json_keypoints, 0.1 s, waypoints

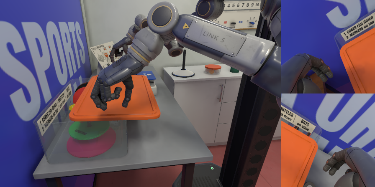R 535 -244 232, 9 5 -100, 99 -12 8, 40, tips 15 19 124, 23 74 125, 6 74 125, -10 40 66, -21 39 60. L 540 248 233, 8 -5 -100, -99 -10 -8, 40, tips 15 -20 125, 24 -74 125, 6 -75 125, -10 -41 66, -22 -39 60. Base. Camera 501 651 435, -7 -91 -40, -99 10 -3
{"right": {"points": [524.3, -250.6, 351.4, 504.9, -240.8, 229.7, 564.3, -248.1, 234.4], "thumb": [14.8, 19.3, 124.3], "index": [23.4, 74.3, 125.5], "middle": [6.1, 74.4, 125.4], "ring": [-9.9, 40.0, 65.8], "little": [-21.4, 39.2, 59.5]}, "left": {"points": [529.9, 254.4, 352.2, 510.4, 245.2, 230.5, 569.6, 251.4, 235.2], "thumb": [15.1, -19.5, 124.5], "index": [23.7, -74.1, 125.4], "middle": [6.4, -74.5, 125.4], "ring": [-9.7, -40.6, 66.0], "little": [-21.7, -38.6, 60.0]}, "base": [0.0, 0.0, 0.000]}

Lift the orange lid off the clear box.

{"right": {"points": [528.3, -252.2, 349.3, 508.4, -242.2, 227.6, 568.1, -249.5, 232.2], "thumb": [14.7, 18.9, 124.7], "index": [24.0, 73.8, 125.5], "middle": [6.1, 74.9, 125.2], "ring": [-10.1, 40.0, 65.0], "little": [-21.5, 39.3, 59.8]}, "left": {"points": [534.0, 252.8, 350.8, 514.3, 243.8, 229.1, 573.2, 249.9, 233.6], "thumb": [15.3, -19.5, 124.6], "index": [23.7, -74.0, 125.3], "middle": [6.4, -74.6, 125.4], "ring": [-9.8, -40.4, 65.8], "little": [-21.0, -39.1, 59.6]}}
